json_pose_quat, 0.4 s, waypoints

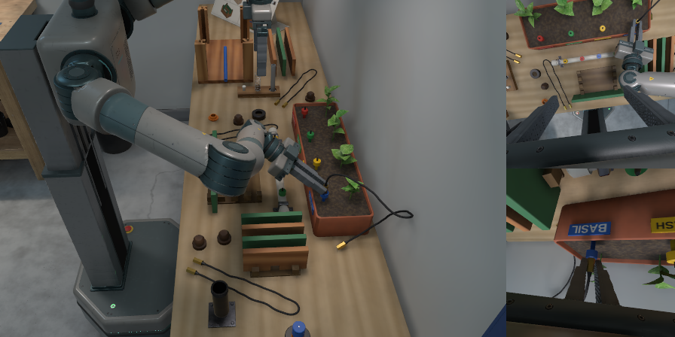R 691 -271 134, 78 -32 -53, 38 92 0, 15. L 519 -56 438, 0 0 -100, 0 -100 0, 128. Base. Camera 438 -1171 1055, 4 73 -68, 100 -6 0
{"right": {"position": [0.691, -0.271, 0.134], "rotation": [0.473, 0.170, 0.859, -0.094], "gripper": 0.015}, "left": {"position": [0.519, -0.056, 0.438], "rotation": [0.001, -1.000, -0.001, 0.000], "gripper": 0.128}, "base": [0.000, 0.000, 0.000]}

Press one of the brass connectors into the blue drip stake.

{"right": {"position": [0.692, -0.272, 0.133], "rotation": [0.459, 0.168, 0.868, -0.091], "gripper": 0.000}, "left": {"position": [0.521, -0.057, 0.437], "rotation": [0.001, -1.000, -0.001, 0.001]}}
